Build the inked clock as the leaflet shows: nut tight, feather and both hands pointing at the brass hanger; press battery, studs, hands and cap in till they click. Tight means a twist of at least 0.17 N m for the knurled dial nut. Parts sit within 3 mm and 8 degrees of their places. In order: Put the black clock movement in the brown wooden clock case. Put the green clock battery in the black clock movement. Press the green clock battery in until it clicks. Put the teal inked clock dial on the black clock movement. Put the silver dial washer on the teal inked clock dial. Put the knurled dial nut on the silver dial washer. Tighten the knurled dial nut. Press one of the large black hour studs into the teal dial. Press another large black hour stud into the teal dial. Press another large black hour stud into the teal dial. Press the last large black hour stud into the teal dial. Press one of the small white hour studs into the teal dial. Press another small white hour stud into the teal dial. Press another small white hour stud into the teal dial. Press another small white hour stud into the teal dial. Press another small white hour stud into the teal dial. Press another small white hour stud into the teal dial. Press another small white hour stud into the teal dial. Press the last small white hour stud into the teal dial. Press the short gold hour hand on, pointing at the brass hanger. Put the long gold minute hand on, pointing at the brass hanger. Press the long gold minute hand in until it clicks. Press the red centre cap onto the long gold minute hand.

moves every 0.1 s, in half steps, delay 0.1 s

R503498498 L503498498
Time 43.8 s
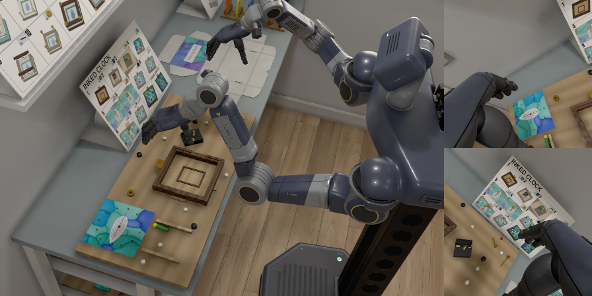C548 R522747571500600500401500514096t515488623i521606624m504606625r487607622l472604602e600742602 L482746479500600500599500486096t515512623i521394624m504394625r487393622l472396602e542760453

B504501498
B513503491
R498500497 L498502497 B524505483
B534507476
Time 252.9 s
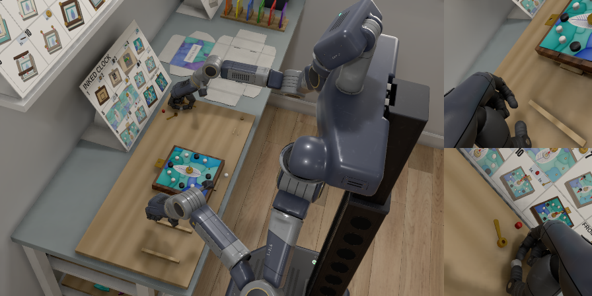C548 R482828595500600500400500504002t518534606i519557608m507543572r490540563l479539558e585780583 L480810455500600500573500432010t517471607i518435607m507457574r490460566l478461559e544770375

Rt501512494i501488493m500500497r500500497l501501498
Rt501513494i500487493m500500497r500500497l501501498
Rm500500497r500500497l500501498
hold
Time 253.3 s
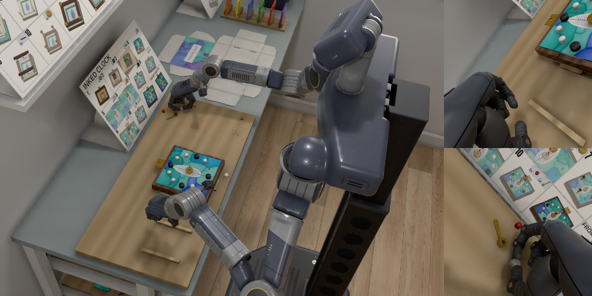C548 R482828595500600500400500504001t517534606i524556608m507544568r490540560l479540555e585780583 L480810455500600500573500432010t517471607i518435607m507457574r490460566l478461559e544770375

R503498501t503512494i498489493m500500497r500501498l500500498
R503482501t503511494m500500497r500501498l500501498
R502462499t503510495i497490494
R505446489t502509495m500501498r499501499l500501498e501484516
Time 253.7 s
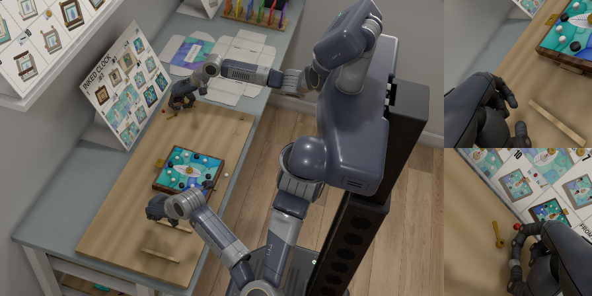C548 R483825595500600500400500504000t517534607i526555608m507544564r490541557l478541552e585780584 L480810455500600500573500432010t517471607i518435607m507457574r490460566l478461559e544770375

R510438476500498500500t502506497i495494496r499501499
R519450450500494500500t502505498i497495497m500501499
R528468425500490500500t502505497r500502499
R534486408500488500500t502506497
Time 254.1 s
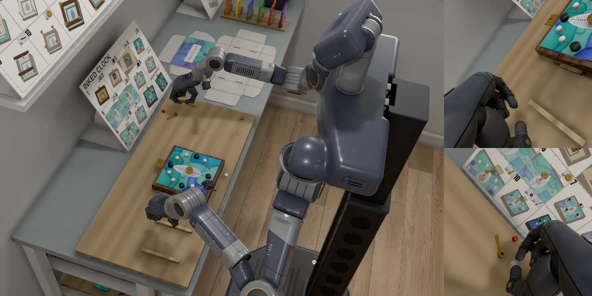C548 R485814586500600500400500501002t518533607i518557608m507545563r490542556l478542551e587778586 L480810455500600500573500432010t517471607i518435607m507457574r490460566l478461559e544770375

R535496400500486500500t501507496e521524478
R536500397499486498500t501508496i501494496e518522477
R538500396499488498500e515524473
R537498399500488500500i501493496e514524471
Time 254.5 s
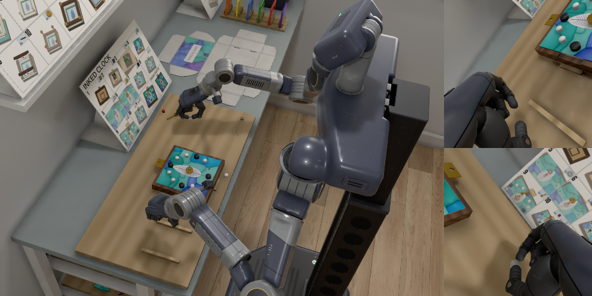C548 R493813565500600500400500491002t519533607i518557608m507545563r490543556l478542551e592784580 L480810455500600500573500432010t517471607i518435607m507457574r490460566l478461559e544770375

R537498399500486500500t501509495e508522470
R537500399499486498500i501492496e506522469
R537500399499488498500e503520469
R537500399500488500500e500518471
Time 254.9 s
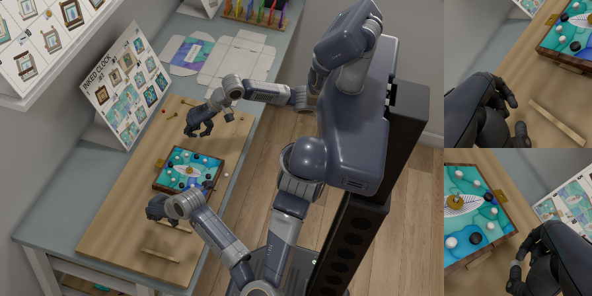C548 R501813542500600500402500481002t519534607i518557608m507545563r490543556l478542551e595789573 L480810455500600500573500432010t517471607i518435607m507457574r490460566l478461559e544770375

R535500400500488500500i502492495
R534500408499488498500
R529500422499488498500
R521502446500492500500
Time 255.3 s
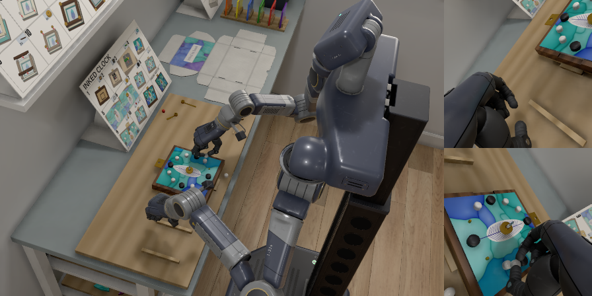C548 R508813521500600500404500473002t519534607i519557608m507545563r490543556l478542551e594793567 L480810455500600500573500432010t517471607i518435607m507457574r490460566l478461559e544770375

R515504465498496501500
R509504484
hold
hold
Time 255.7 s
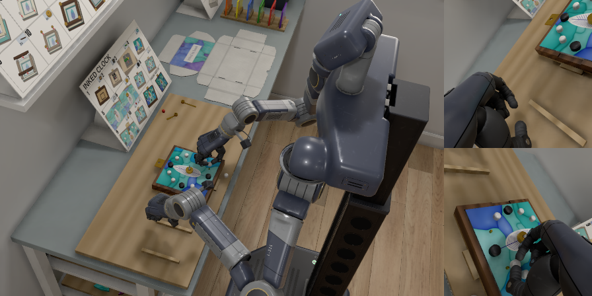C548 R511814514500600500405500470002t519534607i519557608m507545563r490543556l478542551e594795563 L480810455500600500573500432010t517471607i518435607m507457574r490460566l478461559e544770375

hold
R502498499
R502504499
R503514501
R504520502
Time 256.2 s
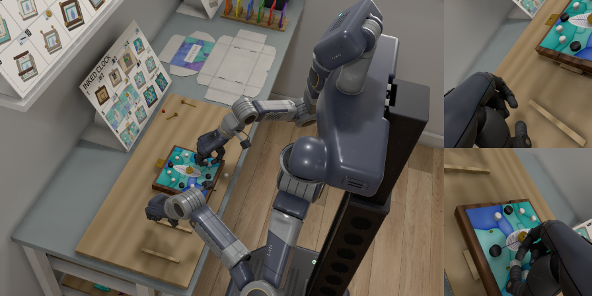C548 R511815514500600500405500470002t519534607i519557608m507545563r490543556l478542551e594795563 L480810455500600500573500432010t517471607i518435607m507457574r490460566l478461559e544770375

R504518502
R503514501
R502512499
R501510502
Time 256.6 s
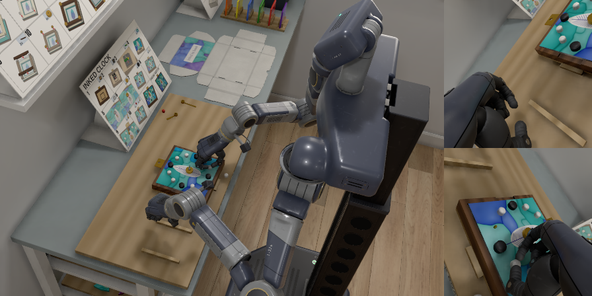C548 R511819514500600500405500470002t518534607i519557608m507545563r490543556l478542551e597795563 L480810455500600500573500432010t517471607i518435607m507457574r490460566l478461559e544770375

R503504501t501510495i501491495
hold
Rt501511494
hold
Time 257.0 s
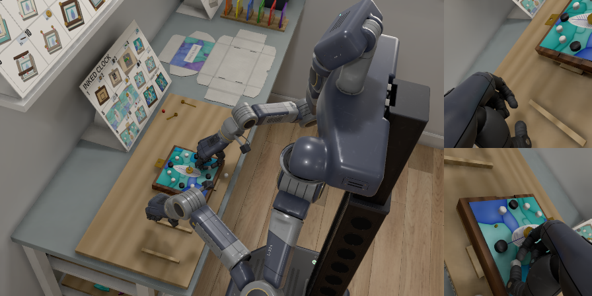C548 R511819514500600500405500470002t518534607i519557608m507545563r490543556l478542551e597795563 L480810455500600500573500432010t517471607i518435607m507457574r490460566l478461559e544770375

R501504502t502513493i503488493
R501506502t502514493
R503510501
R503514501
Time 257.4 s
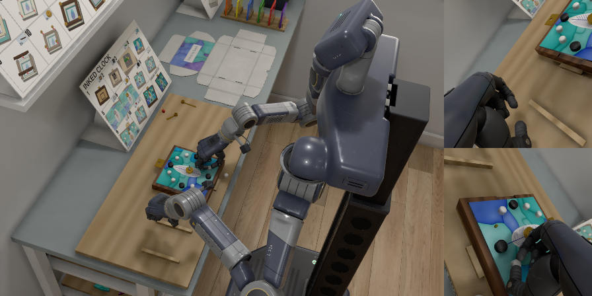C548 R511820514500600500405499470002t518534607i518557608m507545563r490543556l478542551e597795563 L480810455500600500573500432010t517471607i518435607m507457574r490460566l478461559e544770375

R503518501502500499500
R501520502
R503520501t501513493i503487493
hold
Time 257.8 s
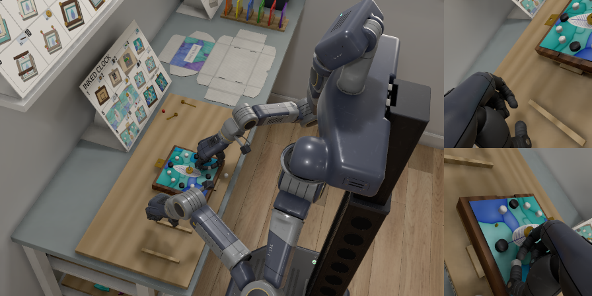C548 R511820514499600500405499470002t518534606i518558607m507545563r490543556l478542551e598795563 L480810455500600500573500432010t517471607i518435607m507457574r490460566l478461559e544770375

hold
R501510502t501510496i502490496 L506488508500504500500t500501500i500499501
R503502501t500503499i501496499 L514480517500512500500
R503500501t500499500i500501500 L529488536500526500500i500499500
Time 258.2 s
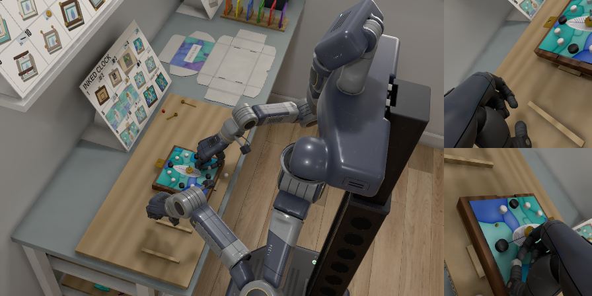C548 R511820514500600500405500470002t518534606i519558607m507545563r490543556l478542551e598795563 L481808456500600500572500430011t517472607i517434608m507457574r490460566l478461559e544770375

Rt500497501i499502500 L546500556500538500500
R503498501t500496500i499504500 L557508568500548500500
R501492502t500496500i499504500 L560512573500554500500
R500478500i500504500m500499503r500499502l500499501 L561514574500554500500e446492528
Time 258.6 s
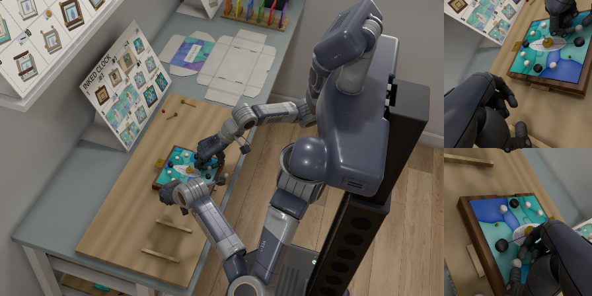C548 R511820514500600500405500470007t518530606i518561607m507545563r490543556l478542551e597795563 L490809469500600500547500412012t517472607i518434608m507457574r490460566l478461559e538768376

R502466503i499503500m500499507r500496504l501497503 L561514577500554500500e441492534
R506458523500502500500i499502501m500498507r500499505l500499504 L562514576500554500500e440498544
R506458547500504500500t499500501m500500506r500499503l500499503 L562516576502554499500e440502554
R507470570500508500500m500500505r500501504l501499505 L562516576503554501500e440502561
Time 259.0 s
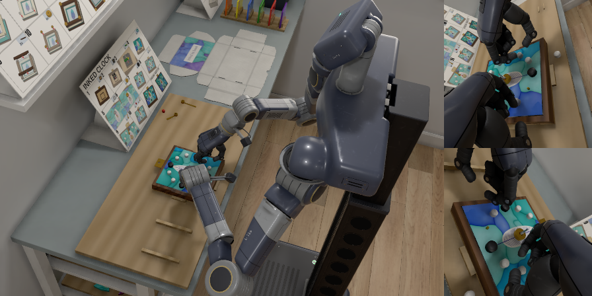C548 R511812518500600500404500471010t518529606i518564607m507543570r490541560l478540554e595794564 L504812485500600499506499400012t517472607i518434608m507457574r490460566l478461559e525767384

R508486589500510500500t499500500i500501500l501499504 L561514577501554502500
R509496598500510500500r500501503l501500504 L561514574500554500500
R511500600500510500500r500500502 L560514573502554499500
R511500600500510500500l500500501 L554512565502548499500
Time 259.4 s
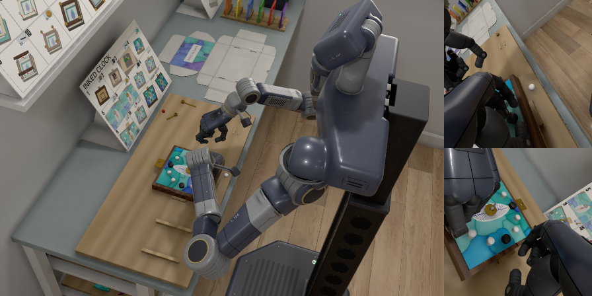C548 R513809538500600500402500478010t517529606i518565608m507543574r490542564l479539559e602792569 L517816503500600499465499406012t517472607i518434608m507457574r490460566l478461559e511767400

R511500597500510500500r500499501 L546512556500540500500
R509500586500508500500r500499501 L533512538500528500500
R507498570500506500500e518482519 L522510521502516499500
R505498550502506499500 L510504510503508501500
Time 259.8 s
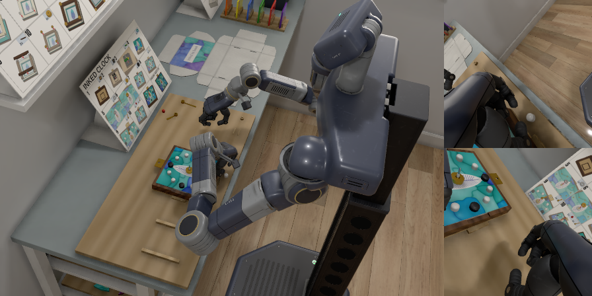C548 R514810558500600499401500484010t517529606i518565608m507543574r490541566l479539560e610789572 L526819514500600499441499419012t517472607i518434608m507457574r490460566l478461559e505768417

R504498534
R503500515 L501500497
hold
hold
